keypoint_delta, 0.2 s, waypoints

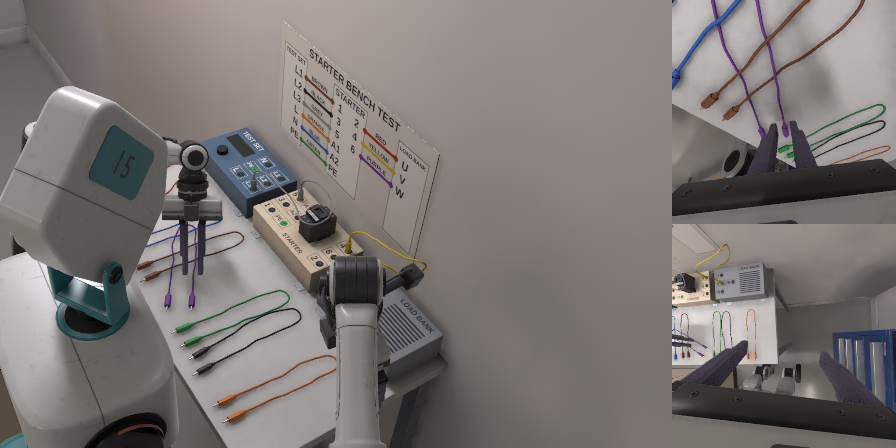R 115 904 669, 10 96 26, 39 20 -90, 128. L -202 1257 1162, 4 88 -48, 100 0 8, 22. Base. Camera 1309, 7 68 73, 100 -10 0

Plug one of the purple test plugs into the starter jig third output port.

R500500500 L500501496501498495501498495 B500500500
